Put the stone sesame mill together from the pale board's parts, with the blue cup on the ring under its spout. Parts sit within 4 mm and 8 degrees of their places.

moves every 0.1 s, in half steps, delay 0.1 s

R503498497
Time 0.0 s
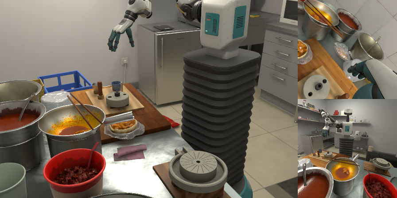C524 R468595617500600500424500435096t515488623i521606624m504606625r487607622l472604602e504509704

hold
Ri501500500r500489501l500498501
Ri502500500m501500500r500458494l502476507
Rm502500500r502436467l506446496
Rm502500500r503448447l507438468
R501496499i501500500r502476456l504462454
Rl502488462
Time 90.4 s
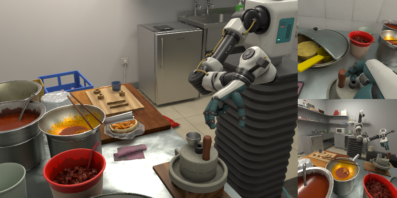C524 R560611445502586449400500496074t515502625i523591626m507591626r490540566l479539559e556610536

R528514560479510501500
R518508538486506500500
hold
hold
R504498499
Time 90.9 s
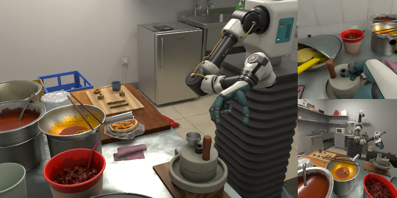C524 R565615457497576435400500504074t515502625i523591626m507591626r490540566l479539559e555616546

hold
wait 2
R503496500
hold
R504498499
R504498499
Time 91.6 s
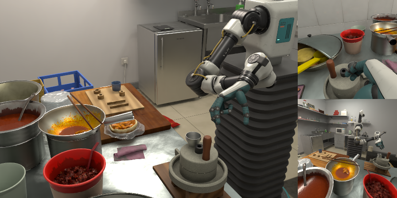C524 R565615457497577436400500504074t515502625i523591626m507591626r490540566l479539559e555616546

hold
hold
hold
B500500496
B500500488
B500500478
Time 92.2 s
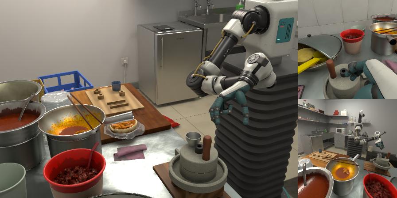C524 R564615457497577436400500505074t515502625i523591626m507591626r490540566l479539559e555616546

B500500469
B500500460
B500500452
B500500445
B500500438
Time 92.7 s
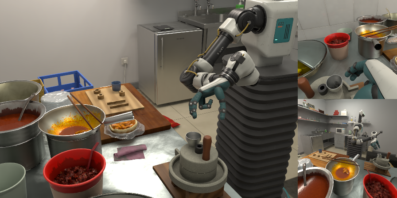C524 R543615471487577437402500520074t515502625i523591626m507591626r490540566l479539559e548616561

B500500431
B500500425
B500500422
B500500418
B500500415
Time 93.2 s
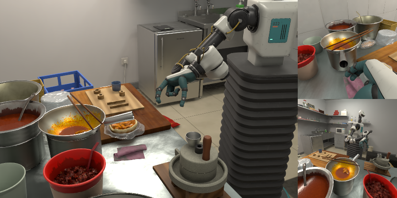C524 R513615503471577443411500545074t515502625i523591626m507591626r490540566l479539559e541616589

B500500413
B500500414
B500500413
B500500415
B500500418
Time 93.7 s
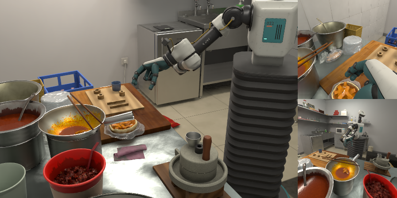C524 R491615543456577453427500568074t515502625i523591626m507591626r490540566l479539559e542616615

B500500422
B500500427
B500500432
B500500438
B500500445
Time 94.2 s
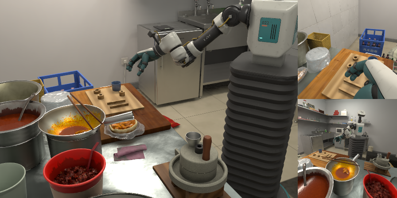C524 R482615589445577467449500586074t515502625i523591626m507591626r490540566l479539559e551616646

B500500453
B500500462
B500500471
B500500479
B500500488
